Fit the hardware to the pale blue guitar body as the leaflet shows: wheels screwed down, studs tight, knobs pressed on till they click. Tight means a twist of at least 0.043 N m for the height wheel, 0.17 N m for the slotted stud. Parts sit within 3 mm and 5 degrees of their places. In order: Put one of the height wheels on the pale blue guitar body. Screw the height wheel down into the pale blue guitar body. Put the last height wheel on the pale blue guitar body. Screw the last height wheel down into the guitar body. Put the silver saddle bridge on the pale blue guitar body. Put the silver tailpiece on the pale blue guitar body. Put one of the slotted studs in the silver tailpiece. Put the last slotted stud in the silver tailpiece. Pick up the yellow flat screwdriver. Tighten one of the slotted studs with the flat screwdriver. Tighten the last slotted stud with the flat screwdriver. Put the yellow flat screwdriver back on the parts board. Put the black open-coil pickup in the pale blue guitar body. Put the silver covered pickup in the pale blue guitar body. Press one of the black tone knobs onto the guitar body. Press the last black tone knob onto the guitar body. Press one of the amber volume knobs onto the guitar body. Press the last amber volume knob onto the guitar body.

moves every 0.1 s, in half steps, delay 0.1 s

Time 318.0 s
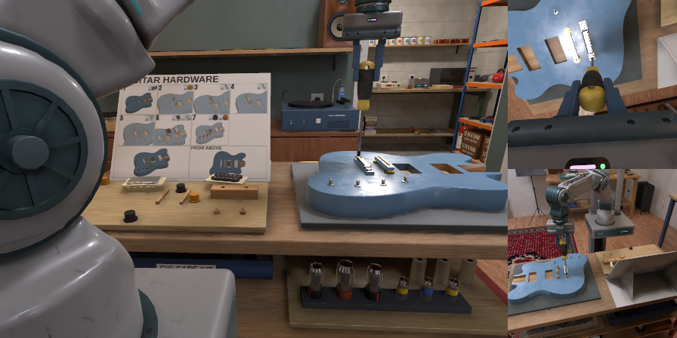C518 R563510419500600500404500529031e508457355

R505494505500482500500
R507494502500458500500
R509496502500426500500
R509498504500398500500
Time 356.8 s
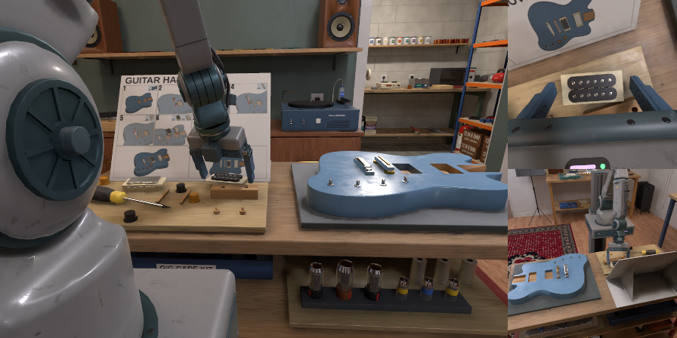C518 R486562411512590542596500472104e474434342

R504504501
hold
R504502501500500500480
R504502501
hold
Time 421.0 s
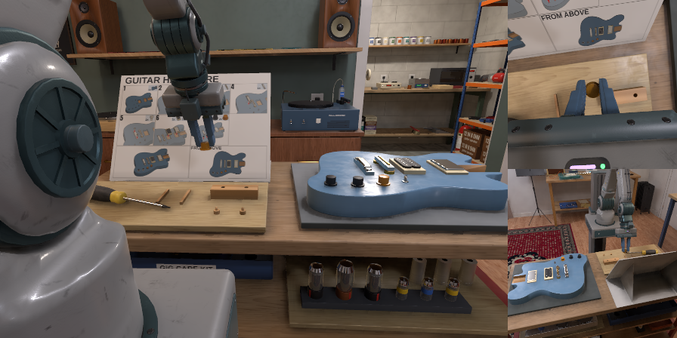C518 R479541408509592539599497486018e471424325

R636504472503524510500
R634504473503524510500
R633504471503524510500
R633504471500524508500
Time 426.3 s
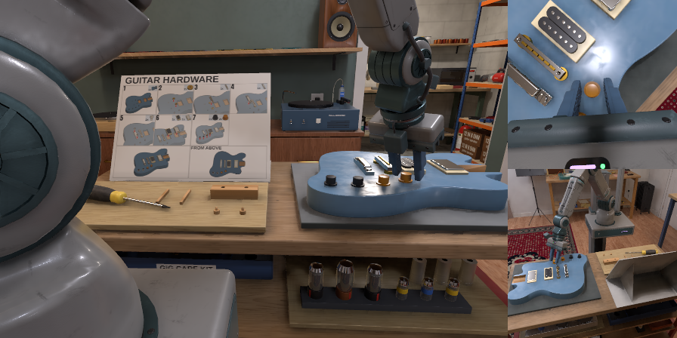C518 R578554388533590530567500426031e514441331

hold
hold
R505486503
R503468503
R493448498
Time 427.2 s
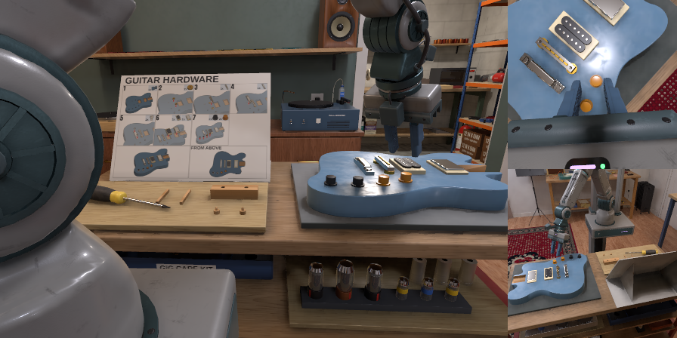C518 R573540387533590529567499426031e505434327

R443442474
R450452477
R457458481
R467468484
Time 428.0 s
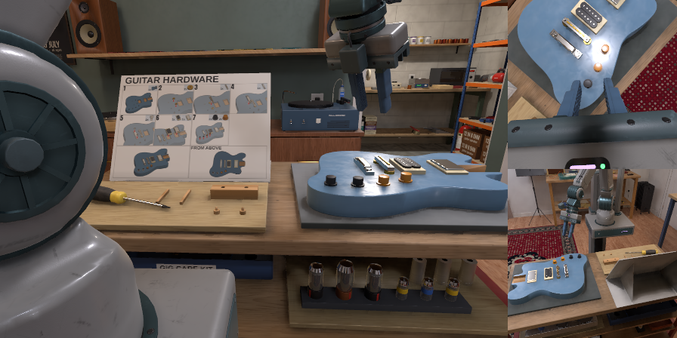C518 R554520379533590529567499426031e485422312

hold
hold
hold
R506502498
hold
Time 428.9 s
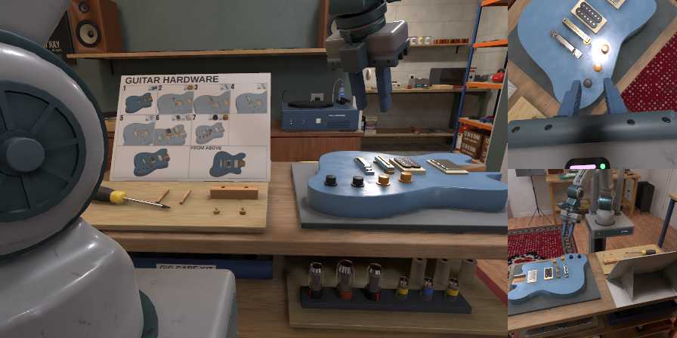C518 R554520379533590529567499426031e485422312

hold
hold
hold
hold
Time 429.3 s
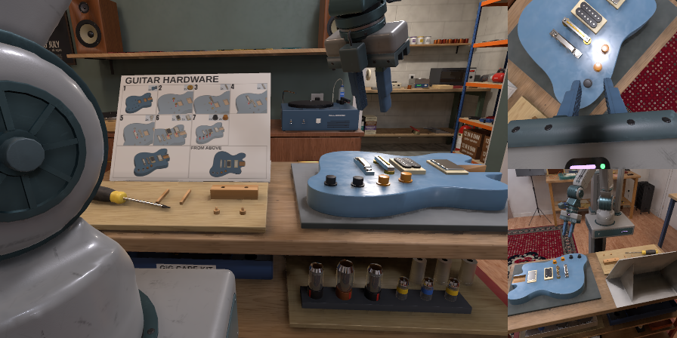C518 R554520379533590529567499426031e485422312

done
